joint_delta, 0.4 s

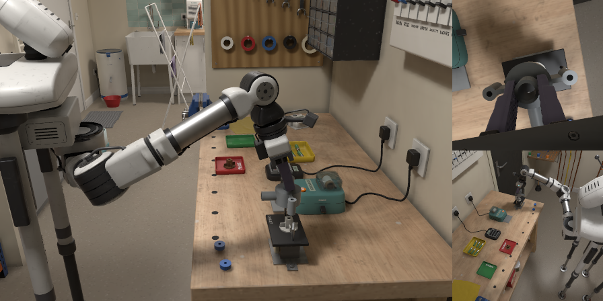R joints 80 105 -66 81 -82 98 16, 721 -338 182, 31 -5 -95, -17 -99 0, 24. Torso joints 522. Base. Camera 424 -1111 597, 18 91 -38, 98 -20 -1

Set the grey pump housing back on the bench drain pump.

R501491491499489488492476 B500500500
